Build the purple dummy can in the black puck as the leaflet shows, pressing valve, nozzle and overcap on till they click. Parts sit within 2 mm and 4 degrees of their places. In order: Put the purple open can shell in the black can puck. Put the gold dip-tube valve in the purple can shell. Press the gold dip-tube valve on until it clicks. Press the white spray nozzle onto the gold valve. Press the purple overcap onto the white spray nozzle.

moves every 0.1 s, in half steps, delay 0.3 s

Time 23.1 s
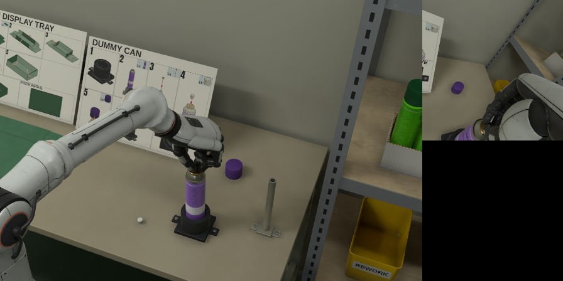C544 R497782518501600501589499545000t522557675i533578677m509580677r486557594l470556585e415703411

R498520496t499483503i502511502m500507501
R498494496t499477503i502518502m500513502
R490468499t500488500i501521502m500516501
R458462509t500499499i500513500m500510500
R422476514500504500500t501505498i499499499m500500499
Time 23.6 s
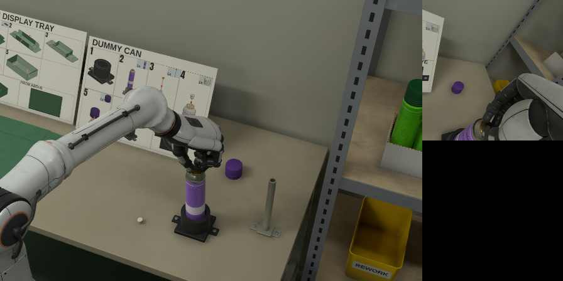C544 R497782518501600501589499545012t521548677i533580677m509582677r486557594l470556585e415704412

R406510516i499493499
R407540515499504502500m500496500
R420568507499504502500t500501500i500497500
R435584502499504502500
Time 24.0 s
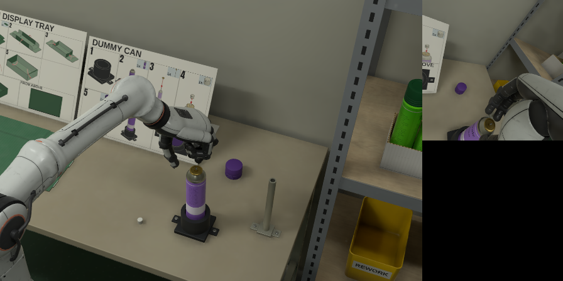C544 R489777519500600500590500544037t521539677i534599678m509596678r486557594l470556585e414704409

R444596497i500499500
R456600493500502503500
R463600491
R467600492502502501500
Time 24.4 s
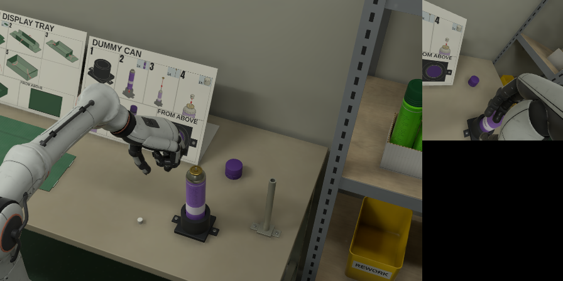C544 R471789522501600500591499541030t522541676i534592678m509592678r486557594l470556585e414704407

R473602492
R478600494500502500500
R487584497
R493564496
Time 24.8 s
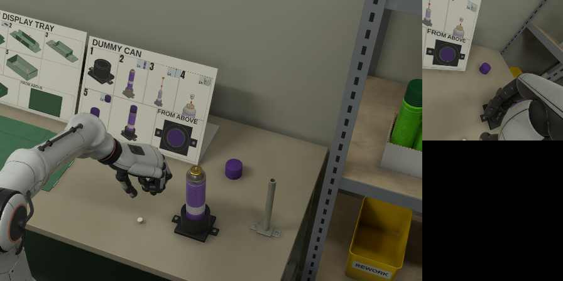C544 R462812521501600500592500540029t522541676i534592678m509592678r486557594l470556585e415704412

R498536496502500501500
hold
hold
hold
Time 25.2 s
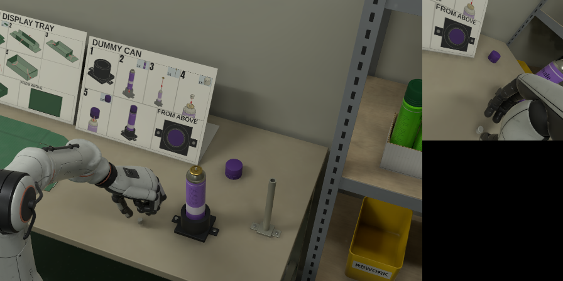C544 R459830520500600500592500539029t522541676i534592678m509592678r486557594l470556585e416704422

R502514501
R505528504
R503534503
R502526501
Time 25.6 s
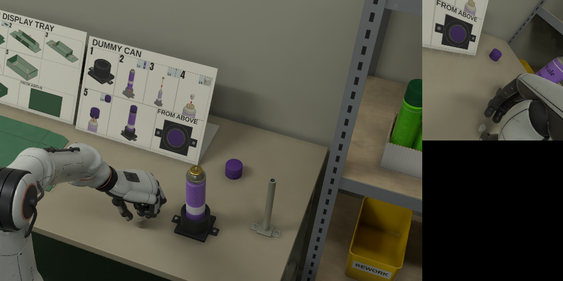C544 R459832520500600500592500539029t522541676i534592678m509592678r486557594l470556585e416704422

R500514497
hold
R501500498
R500500500
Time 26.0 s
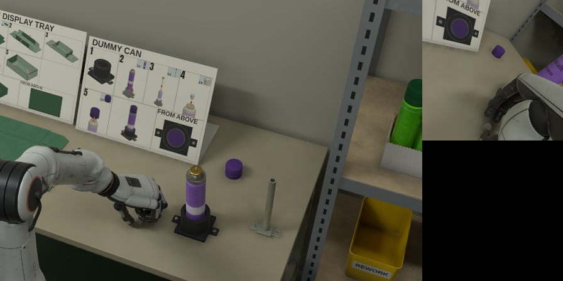C544 R459838521500600500592500539029t522541676i534592678m509592678r486557594l470556585e417705428

Rt500499500i500501500
hold
R501498498m500501499
hold
Rm500501500
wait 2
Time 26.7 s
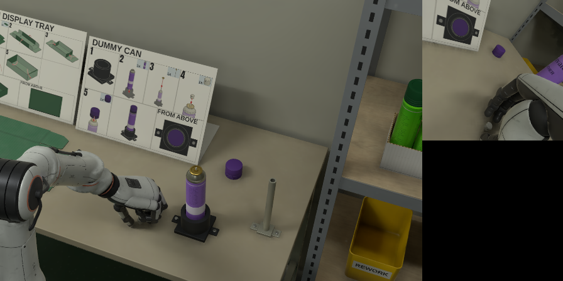C544 R459839521500600500592500539030t521541676i534592678m509592678r486557594l470556585e417705428

Rt500504500i500495500m500495500
hold
Rt500504500i500495500m500495500
Rt500504500i500495500m500495500
Ri500495500m500495500
Rt500503500i500495500m500495500
Rt500504500i500495500m500495500
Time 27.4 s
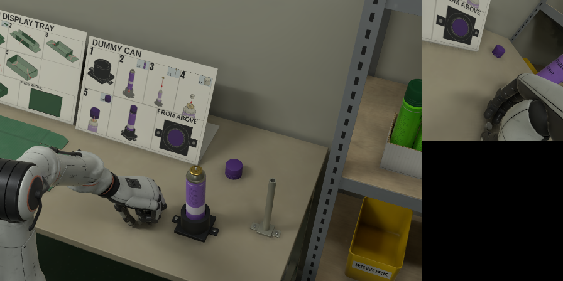C544 R459839521500600500592500539022t522544676i534587678m509588678r486557594l470556585e417705428

Ri500496500m500495500
Rt500504500
Rt500504500
Rt499500500
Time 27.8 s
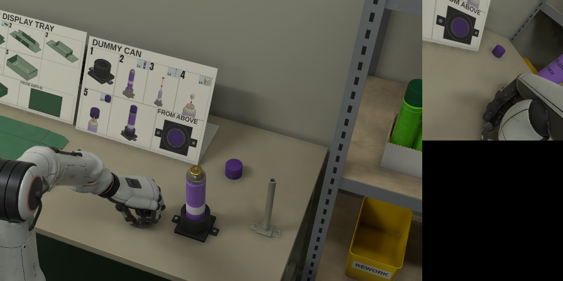C544 R459839521500600500592500539012t522548676i534581678m509582678r486557594l470556585e417705428

Rt500503499i499497499m500497499r500500499l501500499
Rt500507498i499495499m500496498r500500496l501500496
hold
R500490500t501507498r500500496l501501496
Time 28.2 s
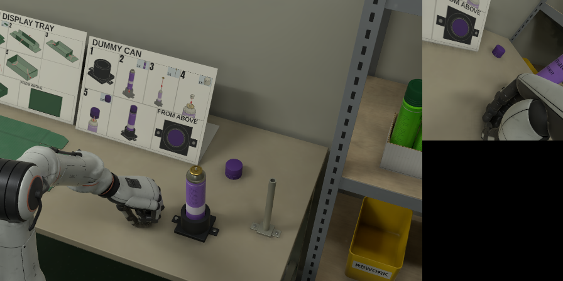C544 R459838521500600500592500539007t522551677i534579678m509579678r486557594l470556585e417705428

R500476500t501509497i499495498m500495498r500500496l501501496
R501452498r500500496
R503426497r500501496l500501497
R508404497r500501496l500501497
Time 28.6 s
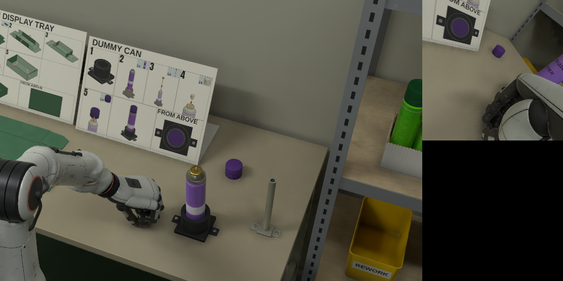C544 R459838521500600500592500539005t522552676i534578678m509578678r486557590l470556581e417705427

R517394496t501510497r500501496l500501497
R525394495499498502500r500501496l500501497
R536392495l500501497
R543396493499496502500r499502498
